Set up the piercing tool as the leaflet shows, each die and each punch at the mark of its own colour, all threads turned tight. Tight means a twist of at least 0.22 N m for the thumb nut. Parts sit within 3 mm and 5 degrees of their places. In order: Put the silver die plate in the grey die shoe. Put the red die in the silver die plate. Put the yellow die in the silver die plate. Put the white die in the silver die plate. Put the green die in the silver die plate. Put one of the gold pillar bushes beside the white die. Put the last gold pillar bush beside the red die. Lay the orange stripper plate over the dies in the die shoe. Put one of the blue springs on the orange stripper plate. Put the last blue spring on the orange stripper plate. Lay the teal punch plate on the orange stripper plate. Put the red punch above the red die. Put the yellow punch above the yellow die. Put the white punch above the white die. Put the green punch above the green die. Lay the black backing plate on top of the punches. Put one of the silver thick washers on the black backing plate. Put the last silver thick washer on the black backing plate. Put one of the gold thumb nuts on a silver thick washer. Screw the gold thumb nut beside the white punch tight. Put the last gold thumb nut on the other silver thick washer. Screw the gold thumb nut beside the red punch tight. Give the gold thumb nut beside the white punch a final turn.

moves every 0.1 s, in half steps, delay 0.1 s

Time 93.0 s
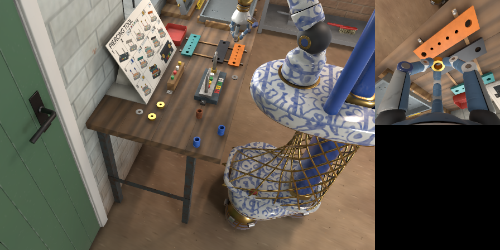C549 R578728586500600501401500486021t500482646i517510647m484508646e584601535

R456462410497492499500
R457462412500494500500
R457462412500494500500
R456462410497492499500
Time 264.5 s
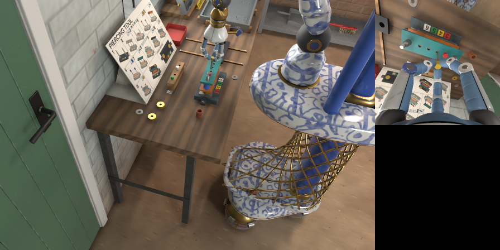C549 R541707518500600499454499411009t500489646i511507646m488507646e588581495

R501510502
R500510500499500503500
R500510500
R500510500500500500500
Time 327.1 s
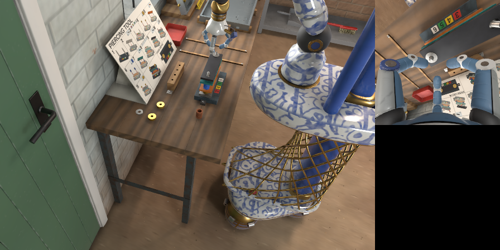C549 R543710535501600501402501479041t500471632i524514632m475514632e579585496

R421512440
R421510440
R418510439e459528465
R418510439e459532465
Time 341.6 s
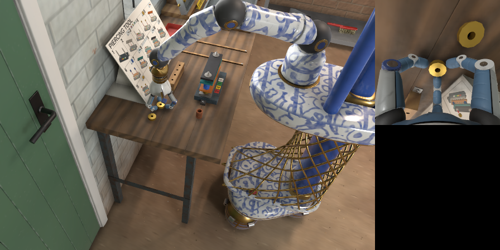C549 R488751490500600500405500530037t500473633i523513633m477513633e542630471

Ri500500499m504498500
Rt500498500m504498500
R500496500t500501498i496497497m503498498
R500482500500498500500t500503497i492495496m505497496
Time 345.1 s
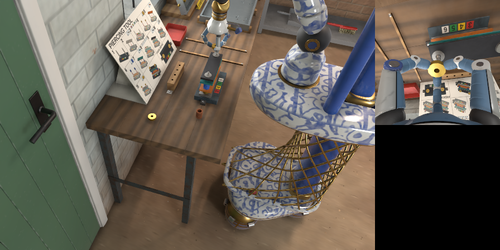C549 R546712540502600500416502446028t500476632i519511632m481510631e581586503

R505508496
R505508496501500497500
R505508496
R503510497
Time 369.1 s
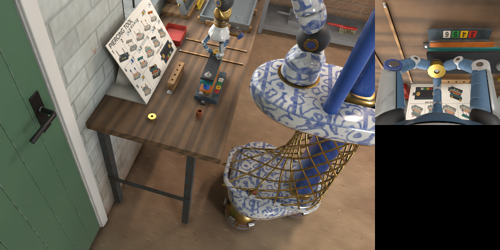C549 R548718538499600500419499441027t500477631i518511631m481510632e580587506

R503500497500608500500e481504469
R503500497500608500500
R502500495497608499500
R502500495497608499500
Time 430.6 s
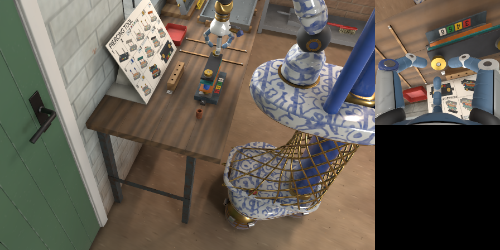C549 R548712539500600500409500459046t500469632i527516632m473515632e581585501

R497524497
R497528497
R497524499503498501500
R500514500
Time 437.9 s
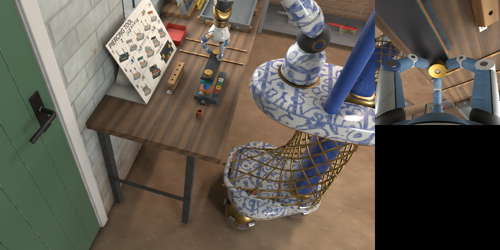C549 R548718539500600500480500598038t500472633i523513632m477513632e566594489

R500480500t500492505i510506508m490506508
R502464499t500486512i513507513m487507513
R504448500
R510438498t500494507
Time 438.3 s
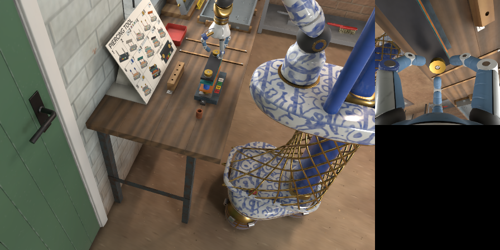C549 R548714539500600500480500598059t500463639i533519640m467519640e569591487

R517430495
R524432494e555468477
R526440494
R521450493
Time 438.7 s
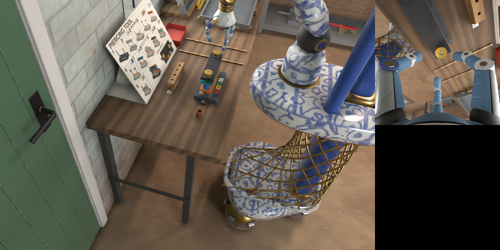C549 R551699538499600500480500598070t500458646i537521645m462521645e580584483

R517464495
R512480497
R504492498
hold
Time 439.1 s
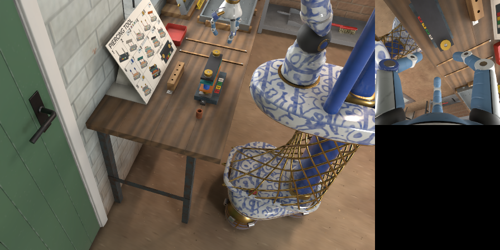C549 R555691537499600500480500598070t500458646i537521645m462521645e590579482

hold
hold
hold
hold
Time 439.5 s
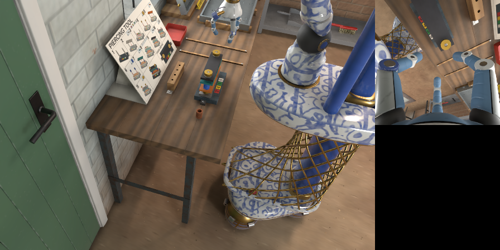C549 R555691537500600500480500598070t500458646i537521645m462521645e590579481

hold
hold
hold
hold
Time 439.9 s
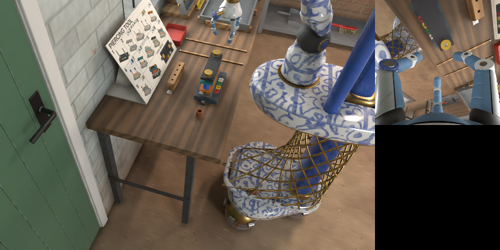C549 R555691537500600500480500598070t500458646i537521645m462521645e590579481

done
